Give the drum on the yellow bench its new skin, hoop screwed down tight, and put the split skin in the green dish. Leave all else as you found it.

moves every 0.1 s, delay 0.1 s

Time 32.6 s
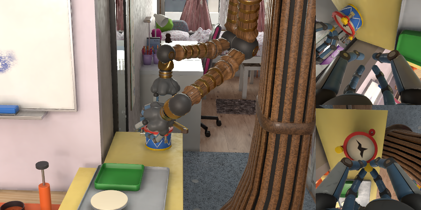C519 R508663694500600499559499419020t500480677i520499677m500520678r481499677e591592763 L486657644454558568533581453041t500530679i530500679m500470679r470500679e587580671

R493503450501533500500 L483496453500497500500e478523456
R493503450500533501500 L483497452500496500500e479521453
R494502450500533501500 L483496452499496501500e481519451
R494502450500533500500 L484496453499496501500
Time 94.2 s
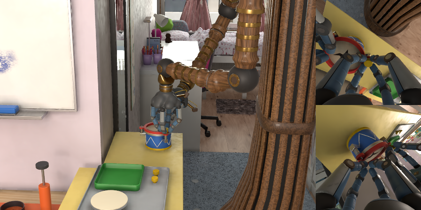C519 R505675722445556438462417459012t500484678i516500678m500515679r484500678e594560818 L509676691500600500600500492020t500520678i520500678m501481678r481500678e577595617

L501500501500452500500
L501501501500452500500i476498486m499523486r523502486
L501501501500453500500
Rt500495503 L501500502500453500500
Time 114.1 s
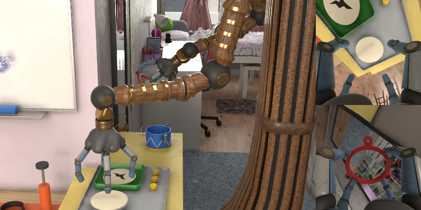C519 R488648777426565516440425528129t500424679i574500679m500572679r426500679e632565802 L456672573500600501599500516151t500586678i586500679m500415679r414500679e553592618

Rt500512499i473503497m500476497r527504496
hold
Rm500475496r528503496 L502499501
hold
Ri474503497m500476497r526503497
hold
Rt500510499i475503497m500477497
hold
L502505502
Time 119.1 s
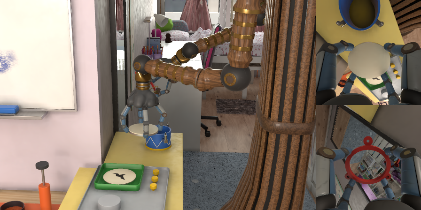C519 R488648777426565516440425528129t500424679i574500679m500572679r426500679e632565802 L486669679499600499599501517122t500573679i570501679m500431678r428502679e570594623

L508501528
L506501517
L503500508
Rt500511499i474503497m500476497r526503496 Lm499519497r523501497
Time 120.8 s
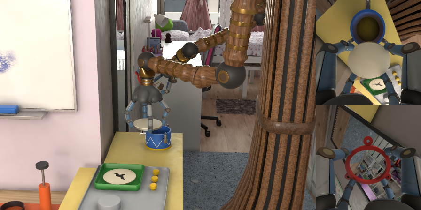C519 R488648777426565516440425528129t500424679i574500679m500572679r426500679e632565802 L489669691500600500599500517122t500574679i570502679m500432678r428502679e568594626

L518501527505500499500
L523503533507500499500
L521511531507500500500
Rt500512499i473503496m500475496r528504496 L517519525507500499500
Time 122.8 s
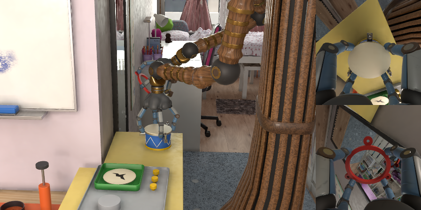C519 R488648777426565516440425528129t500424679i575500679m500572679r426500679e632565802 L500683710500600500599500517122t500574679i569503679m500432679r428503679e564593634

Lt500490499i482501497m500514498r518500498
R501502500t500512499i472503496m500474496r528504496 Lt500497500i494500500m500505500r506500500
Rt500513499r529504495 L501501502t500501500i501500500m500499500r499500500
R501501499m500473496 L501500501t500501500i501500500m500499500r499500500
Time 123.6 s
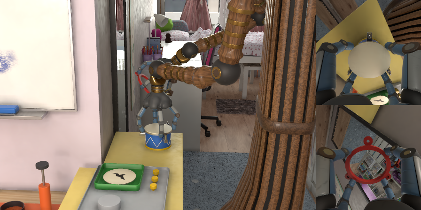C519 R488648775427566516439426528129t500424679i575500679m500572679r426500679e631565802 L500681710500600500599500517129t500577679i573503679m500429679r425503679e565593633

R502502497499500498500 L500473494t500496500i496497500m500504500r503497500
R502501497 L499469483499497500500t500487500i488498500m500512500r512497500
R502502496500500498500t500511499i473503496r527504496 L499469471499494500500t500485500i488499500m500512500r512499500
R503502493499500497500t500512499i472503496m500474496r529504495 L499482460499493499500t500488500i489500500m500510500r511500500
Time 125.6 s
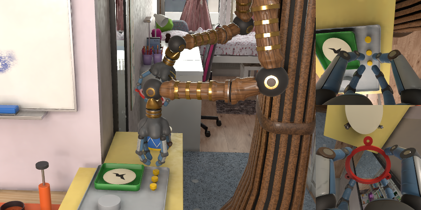C519 R495654737466594507412465534129t500424679i575500679m500572679r426500679e605580791 L496679612501600501580499561041t500531678i530500678m500471678r470500678e597591595

R508507455497500482500e465529445 L501504477499497501500
R507507458497500483500e468526442 L501502489
R506507462497500485500e472522442
R505505472497500489500i475503497m499476497r526503497
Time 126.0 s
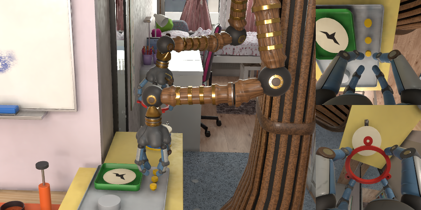C519 R499657717490599502407490535129t500424679i575500679m500572679r426500679e595589773 L496681603500600500577500564043t500531679i531500679m500469679r469500679e598590594

R504503482498500493500 L501500502
R502502491t500510500i476503497m499477497r525504497
R502502497500500499500 L501500501500499500500
hold
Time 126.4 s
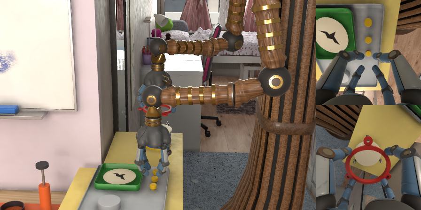C519 R500658710499600500406499535129t500424679i575500679m500572679r426500679e592591766 L496681603500600500577500564043t500531679i531500679m500469679r469500679e599590594

Ri475502497m500476497
R500501502t500511499i474502496m500475496r527504496
hold
hold
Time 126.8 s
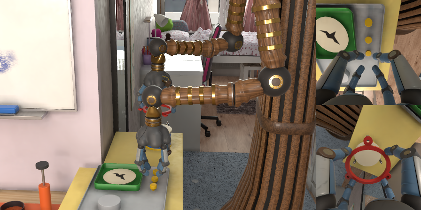C519 R500658710500600500406500535129t500424679i574500679m500572679r426500679e592591766 L496681603500600500576500565043t500531679i531500679m500469679r469500679e598590594

hold
R502511501i475503498m499476497r526503497 L501508502
R502524501 L501516503
R502535501t500510500i476503498m500477497r525503497 L501523502
R502540500500500500500e492504485 L501527502
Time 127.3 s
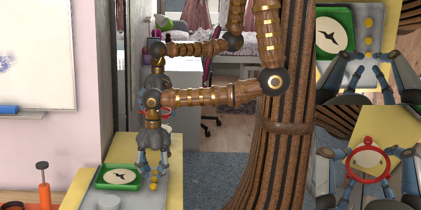C519 R500664710500600500406500535129t500424679i575500679m500572679r426500679e592591765 L496685604500600500576500564043t500531679i531500679m500469679r469500679e597591596

R501534501e492504486 L501524502
R501524501t500511499i474503496m499476496r526504496e493503486 L501518501t500498500i497500500m500502500r503500500
R502515501t500512499i472503496m499474496r528504496 L501514501t500492500i492500500m500508500r508500500
R502510500 L502511501t500488500i489500500m500512500r512500500
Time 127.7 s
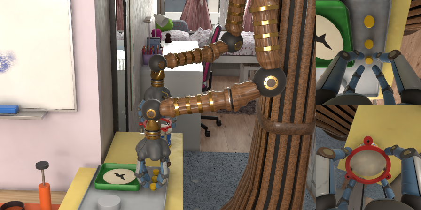C519 R500678710500600500406500535129t500424679i575500679m500572679r426500679e591591764 L496695604500600500576500565041t500530679i530500679m500470679r470500679e595592597

R502509501i474503496m500475496r527503496 L502506501t500498499i496500498m500503498r504500498
R501511502t500510499i475502497m500477497r526503496 Lt500493496i487500494m500512494r513500494
R501511502i477499498m501478498r525500497 Lt500497500i497500500m500504500r503500500
Rt500508500i480499499m501481499r522500498 Lt500494499i493500498m500507498r508500498
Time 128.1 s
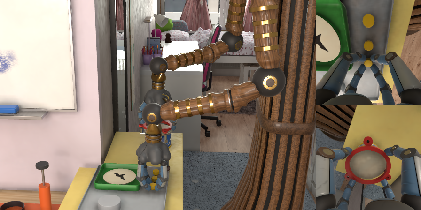C519 R500679710499600498406499535129t500424679i574501678m499572678r426500679e592591765 L496697604500600500576500564023t500521677i521501677m500479676r479500677e594592598

Rt500507500i482500499m501483499r521501498 Lt500490495i483499491m500516492r517500491
R502508502t500507500m501484499r520501498 Lt500484490i475499484m500524484r525500484
Rt500509500i480500499m501482499r522501498 Lm500523485
Rt500510500i478500499m501480498r524501497
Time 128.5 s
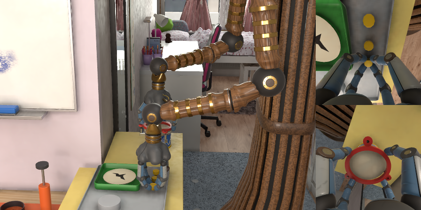C519 R500680710498600498406499535129t500423679i574500678m499572678r425499679e592591765 L496697604500600500576500565020t500520677i520501678m500480677r480500678e594592598

Rm501479498r525501497 Lm500522487
L501499501
Rm501480498
Ri478501498r524501497
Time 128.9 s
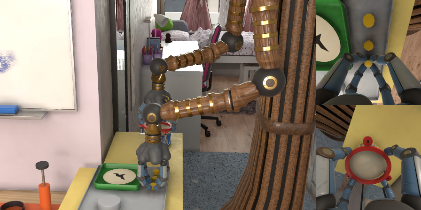C519 R500680710499600499406499535129t500423679i574499678m499572678r426499679e591591765 L496697604500600500576500565020t500520677i520501677m500480677r481500678e595592597

hold
hold
R502504501
R503502501
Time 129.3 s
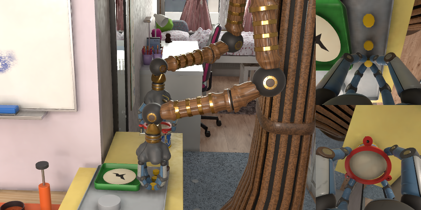C519 R500680710499600500406499535129t500423679i573499678m500572678r426499679e591591764 L496697604500600500576500565020t500520677i520501677m500480677r481500678e595592597

Ri479501498m499481499r523501497
Rt500511500i477501497m499480498r524501497
R501502501501500500500
hold
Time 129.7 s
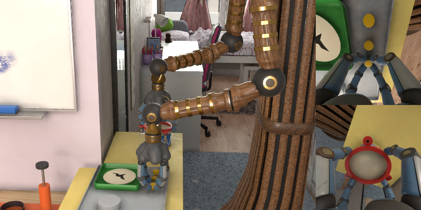C519 R501680710500600500406500535129t500423679i574499679m500572678r426499679e591592764 L496697604500600500576500565020t500520677i520501677m500480677r481500678e595592597

R501502501501500499500
hold
R501502501
hold
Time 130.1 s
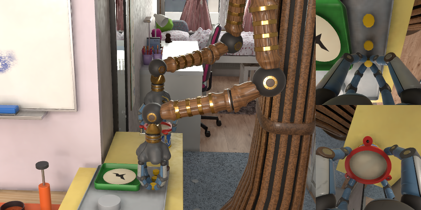C519 R501681710501600502406500535129t500423679i574499679m500572678r426499679e591592762 L496697604500600500576500565020t500520677i520501677m500480677r481500678e595592597

hold
R501503501501500500500
R501504501502500500500
R500504501502500499500
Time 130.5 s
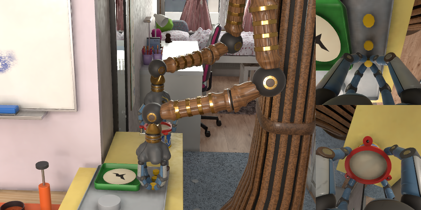C519 R501681710501600504406500535129t500423679i574499679m500571678r426499679e590592761 L496697604500600500576500565020t500520677i520501677m500480677r481500678e595592597

R500504501502500499500i476502497m498479498
hold
hold
hold
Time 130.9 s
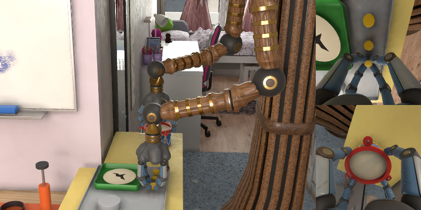C519 R501682710503600506406501535129t500423679i574499679m499571678r426498679e589593759 L496697604500600500576500565020t500520677i520501677m500480677r481500678e595592597

Rt500506500i488501499m500489500r513501499 L501498501
R501501501500500501500t500499500i499500500m500499500r500500501 L501495501
Ri501500500m500501500r499500500 L501493501
R501499501t500498500i501500500m500501500r499500500 L501491501
R501492501t500498500i502500500m500502500r499500500 L501486501
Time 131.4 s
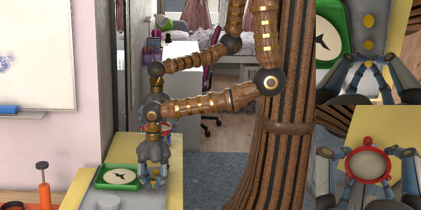C519 R500682710502600507406500535132t500421679i575499679m499573678r424498679e589593759 L496695604500600500576500565020t500520677i520501677m500480677r481500678e596591597

R501486502t500504500i495501500m501495501r504502500 L501482501
R501482502499498501500t500513500i483501499m501483499r516502499 L501477501500499500500
R502481501497496501500t500521499i472501497m501473497r526501497 L501472501500497500500
R502484502495493503500t500521498i470501496m502470495r526500496e499498509 L501464502500494500500
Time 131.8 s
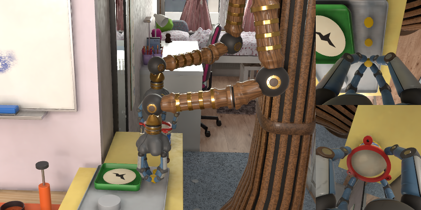C519 R500675710501600505406499533123t500426679i572499679m498569679r432500679e591592762 L496685604499600500576500565020t500520677i520501677m500480677r481500678e598591596

R501488503494490506500t500521497i471501494m503470494r523500495 L502459504500490499500t500486492i477498486m499522486r523499485
R502489504493488507500t500525496i477500495m506469493r515500496 L503459515500487499500e502500500
R502488504492488507500i483499496r508500498 L504463528499486499500
R503489505492488508500t500523496i493498499m505470493r502500500 L506476541499486499500
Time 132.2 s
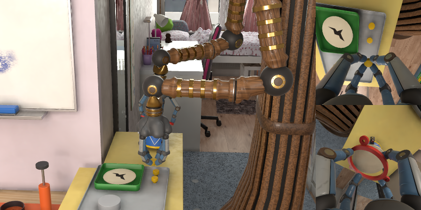C519 R501669711493600497402494518117t500429679i550500676m497565678r459500674e594588775 L497668608499600500564500577020t500520677i520500678m500480677r481500677e601590595

R504489506492488508500i501498502m500469493 L507490549500486500500
R505489507492488508500i502499502m497469493 L508497554500486500500
R505490509493489509500i499499500m497469493 L509499555500486499500
R505492511494489509500e506486525 L509500554500487499500
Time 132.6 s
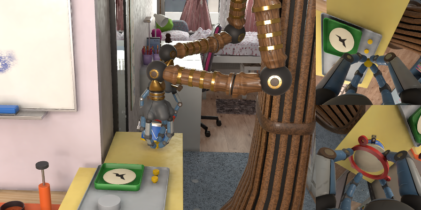C519 R502664712483597484401483502117t500428679i551499677m498565679r460500674e600582789 L500663629499600499546501589020t500520677i520500678m500480677r481500677e599591600

R506493511494488509500 L509500553501487500500
R507494511494488510500t499524496i498498499m498470493 L508499554501486500500
R507495512494489510500 L508499553500486500500e489503508
R507497513494489511500t499524496i500497500 L509499553500486500500e488503508
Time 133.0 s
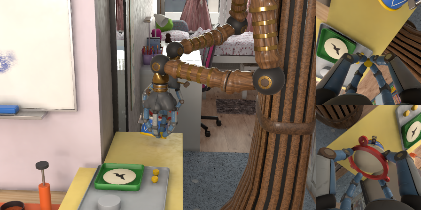C519 R504661716473593473406469487117t500428679i550500677m495565678r459500674e605572803 L503662652500600499526501596020t500520677i520500678m500480677r481500677e593593605

R507498512494489511500 L509499553501486500500
R507498513495490511500i488501496m506470493 L508499554501487500500
R507499513495490511500 L508500553501487500500
R507501513495490512500 L508506549501487499500
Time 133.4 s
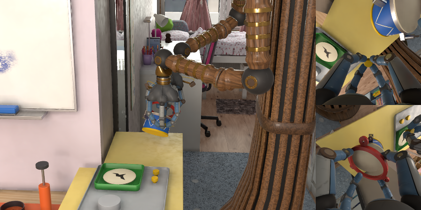C519 R506659721464585463415453475117t500428679i548499676m494565678r459500674e608563814 L507662675500600499506501600020t500520677i520500678m500480677r481500677e585594613

R507503513496490512500i494500499m504470493 L508512544501488499500
R506507512497490512500i498500500m502470493 L506516529501492500500
R504510509497490512500 L503517514
R502513505497491513500m500470493 L501511505
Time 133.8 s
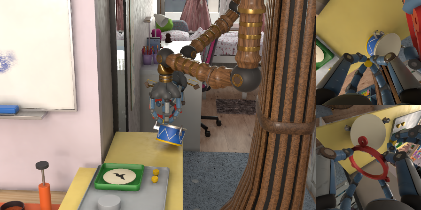C519 R508660726456576453430438466117t500428679i545500675m496565678r459500674e606554822 L509667691500600499491501600020t500520677i520500678m500480677r481500677e579595618

R500514502497491513500 L501505501
R499514499497492513500
R499514498498492513500i497499500m499470493
R499514497498493513500
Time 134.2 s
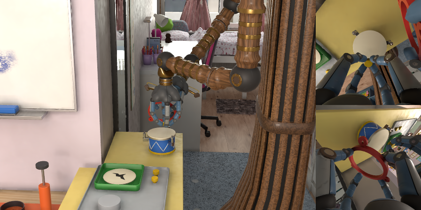C519 R507665725449564443448424461117t500428679i545500675m495565678r459500674e599554823 L509669691500600500491500600020t500520677i520500678m500480677r481500677e579595618

R498514498498494512500
R498516497499496508500
R498517497
R499516498
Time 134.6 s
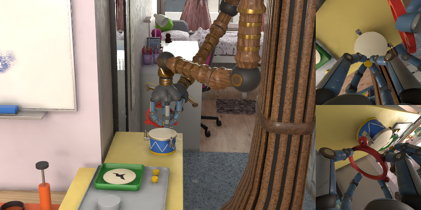C519 R505671723444555438463417459117t500428679i545500676m494565678r459500674e595558820 L509669691500600500491500600020t500520677i520500678m500480677r481500677e579595618

R500513499i498498500m499470493
R501509501
R501504501
Ri493500497m508470493
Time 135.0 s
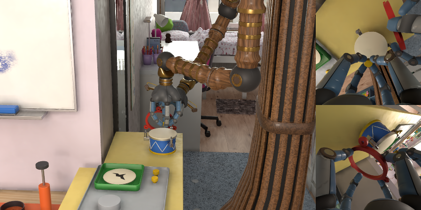C519 R505675723444556438463417458117t500428679i545499676m492565678r459500674e594560818 L509669691500600500491500600020t500520677i520500678m500480677r481500677e579595618

hold
hold
Ri496501499m503470493
Ri497501500m500470493
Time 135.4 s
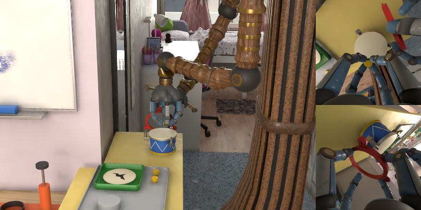C519 R505675723444556438463417458117t500428679i543499674m498565679r459500674e594560818 L509669691500600500491500600020t500520677i520500678m500480677r481500677e579595618

L501501502
Rm499470493 L501502502
hold
hold
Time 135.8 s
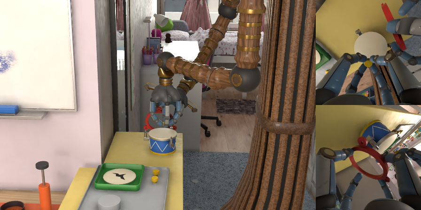C519 R505675723444556438463417458117t500428679i543500675m496565678r459500674e594560818 L509669691500600500491500600020t500520677i520500678m500480677r481500677e579595618

hold
R501495501i498500499m500470493 L501493495
R500489502 L502486487
R500487503 L503482474500500501500
